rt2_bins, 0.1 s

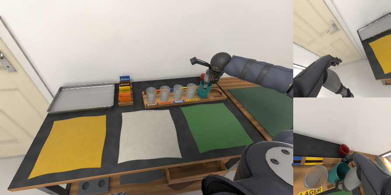R 462 -589 86, 0 -1 -100, 58 -82 1, 52, tips 16 13 125, 24 80 126, 6 80 125, -10 43 56, -22 41 51. L 465 396 226, 0 0 -100, -100 0 0, 96, tips 15 12 123, 21 -106 124, 4 -106 125, -13 -107 122, -28 -104 102. Base. Head -29 43. Camera 123 -39 523, 64 -35 -68, -48 -88 0

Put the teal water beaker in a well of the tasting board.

0 128 128 128 128 128 128 111 128 126 128 128 130 128 128 130 128 128 128 128 128 128 128 128 128 128 128 128 128 0 128 128 128 128 128 128 128 128 128 128 128 128 128 128 128 128 128 128 128 128
